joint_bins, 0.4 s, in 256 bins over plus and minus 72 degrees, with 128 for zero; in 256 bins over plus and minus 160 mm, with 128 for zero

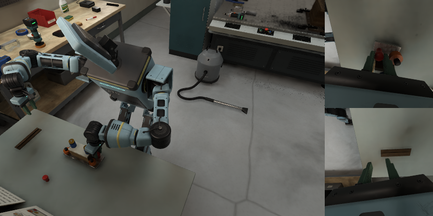R joints 141 69 -96 112 102 -100 -56, 446 -367 173, -1 0 -100, 99 17 -1, 37. L joints 118 29 -90 106 -92 82 -14, 478 69 48, 1 -14 -99, 100 -1 1, 24. Torso joints 361. Base. Camera 895 610 994, -65 -27 -71, -39 92 1

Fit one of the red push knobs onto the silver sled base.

128 128 128 128 128 128 128 86 127 128 128 128 127 127 128 0 128 128 128 128
